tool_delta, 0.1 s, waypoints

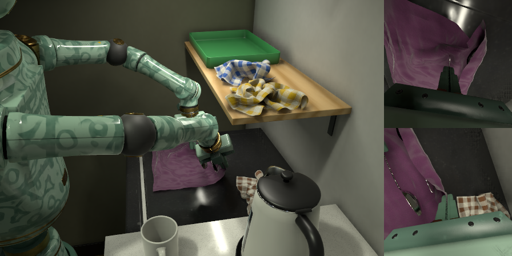R 98 626 880, 36 86 36, 92 -38 -1, 2. L -5 635 1014, 7 98 -17, 98 -4 20, 1. Base. Camera 679, -1 48 87, 100 1 0

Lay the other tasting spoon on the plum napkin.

R499500500500500500498 L503519506499500500499 B500500500
